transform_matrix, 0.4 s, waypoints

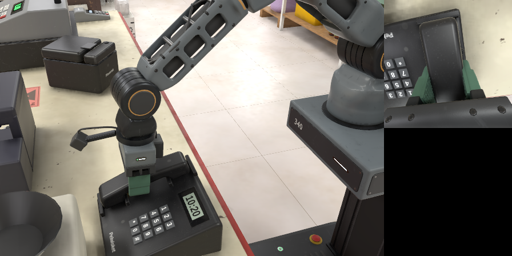R 610 67 919, 7 -1 -100, 0 -100 1, 40. Camera 675 631 1397, -25 -80 -54, -95 30 0
matrix: 0.998 -0.003 0.065 0.610 -0.003 -1.000 -0.009 0.067 0.065 0.009 -0.998 0.919; gripper: 0.040

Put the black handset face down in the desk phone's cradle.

matrix: 0.998 -0.003 0.065 0.608 -0.003 -1.000 -0.009 0.067 0.065 0.009 -0.998 0.915; gripper: 0.030
